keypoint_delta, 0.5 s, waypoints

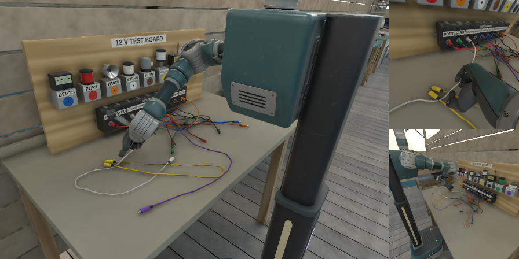R -242 508 779, -45 89 -2, -4 0 100, 15, tips 18 26 106, 17 68 107, 6 43 74, -10 40 66, -21 39 59. Base. Camera 557, 2 46 89, 100 -5 0

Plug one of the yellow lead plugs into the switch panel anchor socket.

R495506496502500490499501499t500499500m500500500r500500500l500500500 B500500500
